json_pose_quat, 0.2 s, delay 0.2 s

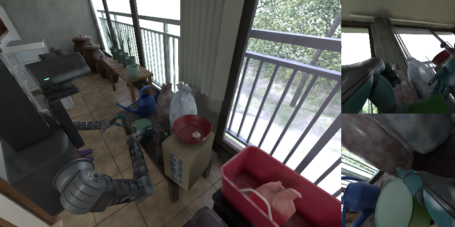R 538 212 159, 30 93 -22, 82 -37 -43, 29, tips 55 104 75, 26 143 96, 5 153 102, -18 145 98. L 496 370 153, 60 -75 -27, -27 13 -95, 45, tips 15 -18 124, 21 -77 126, 4 -77 125, -12 -78 122. Base. Camera 72 -625 1002, 55 57 -61, 69 -72 -4
{"right": {"position": [0.538, 0.212, 0.159], "rotation": [0.473, -0.720, -0.305, -0.405], "gripper": 0.029, "thumb": [0.055, 0.104, 0.075], "index": [0.026, 0.143, 0.096], "middle": [0.005, 0.153, 0.102], "ring": [-0.018, 0.145, 0.098]}, "left": {"position": [0.496, 0.370, 0.153], "rotation": [0.161, -0.310, 0.735, -0.581], "gripper": 0.045, "thumb": [0.015, -0.018, 0.124], "index": [0.021, -0.077, 0.126], "middle": [0.004, -0.077, 0.125], "ring": [-0.012, -0.078, 0.122]}, "base": [0.000, 0.000, 0.000]}

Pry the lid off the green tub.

{"right": {"middle": [0.004, 0.153, 0.102]}, "left": {"position": [0.511, 0.357, 0.134], "rotation": [0.188, -0.267, 0.764, -0.557], "thumb": [0.014, -0.017, 0.124], "index": [0.021, -0.077, 0.125]}}
